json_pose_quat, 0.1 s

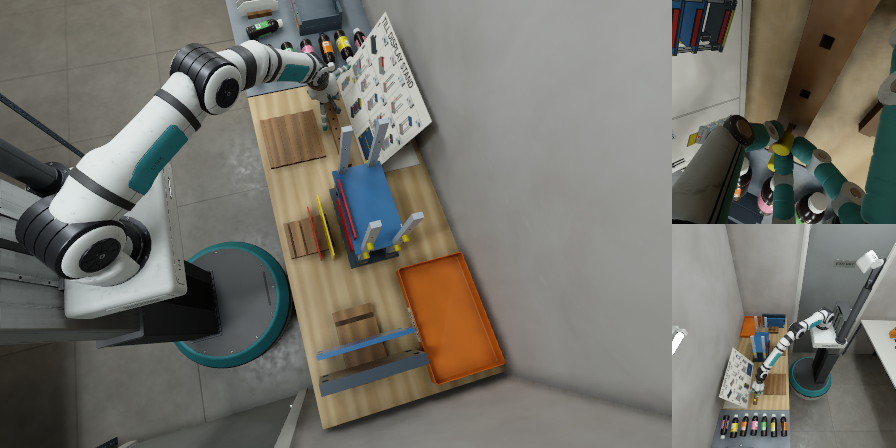R 641 524 52, 26 33 -91, -79 61 0, 11, tips 0 -14 147, 112 -36 130, 8 11 147, -8 10 147, -112 -36 130. Base. Camera 433 -253 1026, 11 29 -95, 96 -26 3
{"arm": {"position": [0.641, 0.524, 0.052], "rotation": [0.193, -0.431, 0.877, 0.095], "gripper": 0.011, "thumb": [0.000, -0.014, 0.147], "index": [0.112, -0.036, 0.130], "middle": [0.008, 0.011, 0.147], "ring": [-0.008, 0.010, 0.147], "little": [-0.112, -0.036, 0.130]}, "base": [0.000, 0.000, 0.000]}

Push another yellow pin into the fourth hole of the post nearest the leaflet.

{"arm": {"position": [0.641, 0.523, 0.073], "gripper": 0.000, "thumb": [0.000, 0.013, 0.126], "index": [0.106, -0.034, 0.135], "middle": [-0.006, -0.008, 0.130], "ring": [0.006, -0.009, 0.130], "little": [-0.106, -0.034, 0.135]}}
